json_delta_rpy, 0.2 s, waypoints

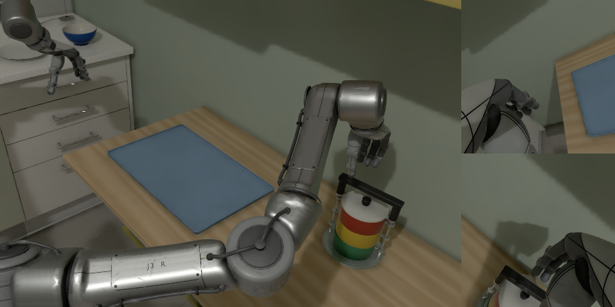R 698 -634 281, 0 -1 -100, 97 -25 1, 49, tips 13 18 134, 25 84 136, 7 83 135, -11 83 131. L 666 195 272, 0 0 -100, -100 0 0, 104, tips 9 10 133, 25 -112 135, 6 -113 135, -11 -113 131. Base. Camera -154 -698 830, 75 34 -56, 45 -89 7

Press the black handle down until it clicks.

{"right": {"position": {"x": -6.2, "y": 7.0, "z": 2.4}, "rotation": {"roll": 0.6, "pitch": 0.5, "yaw": 0.5}, "thumb": {"thumb_x": 0.2, "thumb_y": -0.2, "thumb_z": 0.0}, "index": {"index_x": 0.5, "index_y": 0.4, "index_z": -0.2}, "middle": {"middle_x": 0.0, "middle_y": 0.2, "middle_z": 0.0}, "ring": {"ring_x": 0.0, "ring_y": 0.1, "ring_z": 0.0}}, "left": {"position": {"x": -0.1, "y": 0.8, "z": -0.5}, "rotation": {"roll": -0.1, "pitch": 0.0, "yaw": 0.0}}, "base": {"forward": 0.1, "left": 0.0, "turn_left": 0.0}}
